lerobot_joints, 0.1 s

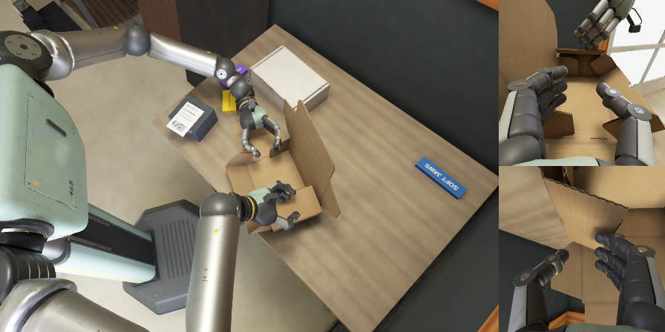R joints 90 43 -108 123 -57 -51 61, 572 -148 147, 69 6 -72, -12 99 -3, 36, tips 0 -28 145, 23 27 146, 0 26 146, -23 27 146. L joints 43 42 -68 76 -27 49 123, 561 53 107, 8 -99 -7, -100 -8 -4, 41, tips 0 30 145, 23 -28 147, 0 -29 147, -23 -30 147. Torso joints 779. Base. Camera 496 -374 967, 0 41 -91, 96 -25 -11
{"right_j1.pos": 90.1, "right_j2.pos": 42.9, "right_j3.pos": -107.7, "right_j4.pos": 123.0, "right_j5.pos": -57.0, "right_j6.pos": -51.1, "right_j7.pos": 61.2, "right_grip.pos": 29, "right_thumb_x.pos": 0.0, "right_thumb_y.pos": -27.7, "right_thumb_z.pos": 144.5, "right_index_x.pos": 23.0, "right_index_y.pos": 26.8, "right_index_z.pos": 146.3, "right_middle_x.pos": 0.0, "right_middle_y.pos": 26.0, "right_middle_z.pos": 146.3, "right_ring_x.pos": -23.0, "right_ring_y.pos": 26.6, "right_ring_z.pos": 146.1, "left_j1.pos": 42.9, "left_j2.pos": 42.0, "left_j3.pos": -67.5, "left_j4.pos": 76.1, "left_j5.pos": -27.0, "left_j6.pos": 48.6, "left_j7.pos": 123.4, "left_grip.pos": 33, "left_thumb_x.pos": 0.0, "left_thumb_y.pos": 30.2, "left_thumb_z.pos": 145.1, "left_index_x.pos": 23.0, "left_index_y.pos": -28.5, "left_index_z.pos": 146.7, "left_middle_x.pos": 0.0, "left_middle_y.pos": -28.7, "left_middle_z.pos": 146.7, "left_ring_x.pos": -23.0, "left_ring_y.pos": -30.2, "left_ring_z.pos": 146.8, "t1.pos": 779.0, "forward.pos": 0.0, "left.pos": 0.0, "turn_left.pos": 0.0}

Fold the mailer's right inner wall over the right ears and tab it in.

{"right_j1.pos": 95.4, "right_j2.pos": 40.6, "right_j3.pos": -104.4, "right_j4.pos": 122.6, "right_j5.pos": -68.8, "right_j6.pos": -38.1, "right_j7.pos": 63.3, "right_grip.pos": 29, "right_thumb_x.pos": 0.0, "right_thumb_y.pos": -28.1, "right_thumb_z.pos": 144.6, "right_index_x.pos": 23.0, "right_index_y.pos": 27.2, "right_index_z.pos": 146.3, "right_middle_x.pos": 0.0, "right_middle_y.pos": 26.6, "right_middle_z.pos": 146.1, "right_ring_x.pos": -23.0, "right_ring_y.pos": 26.7, "right_ring_z.pos": 146.1, "left_j1.pos": 42.9, "left_j2.pos": 41.5, "left_j3.pos": -67.9, "left_j4.pos": 74.9, "left_j5.pos": -27.3, "left_j6.pos": 49.0, "left_j7.pos": 123.7, "left_grip.pos": 33, "left_thumb_x.pos": 0.0, "left_thumb_y.pos": 30.1, "left_thumb_z.pos": 145.1, "left_index_x.pos": 23.0, "left_index_y.pos": -28.1, "left_index_z.pos": 146.8, "left_middle_x.pos": 0.0, "left_middle_y.pos": -28.9, "left_middle_z.pos": 146.7, "left_ring_x.pos": -23.0, "left_ring_y.pos": -34.0, "left_ring_z.pos": 147.0, "t1.pos": 778.6, "forward.pos": 0.1, "left.pos": 0.1, "turn_left.pos": 0.0}
